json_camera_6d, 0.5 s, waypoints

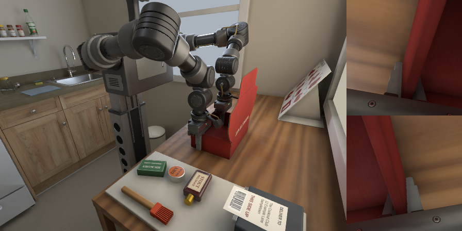R 109 126 712, 5 91 42, -58 37 -73, 9. L 254 36 889, 5 91 41, -58 36 -73, 9. Base. Camera 431, -5 -91 -42
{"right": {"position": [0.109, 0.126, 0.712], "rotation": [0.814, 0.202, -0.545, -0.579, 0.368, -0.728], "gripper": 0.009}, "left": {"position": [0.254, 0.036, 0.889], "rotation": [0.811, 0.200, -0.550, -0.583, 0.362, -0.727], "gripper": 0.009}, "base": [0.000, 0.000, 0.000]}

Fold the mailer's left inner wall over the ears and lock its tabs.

{"right": {"position": [0.109, 0.125, 0.711], "rotation": [0.814, 0.202, -0.545, -0.579, 0.368, -0.728], "gripper": 0.024}, "left": {"position": [0.254, 0.035, 0.888], "rotation": [0.810, 0.200, -0.551, -0.584, 0.362, -0.726], "gripper": 0.024}, "base": [0.000, 0.000, -0.001]}
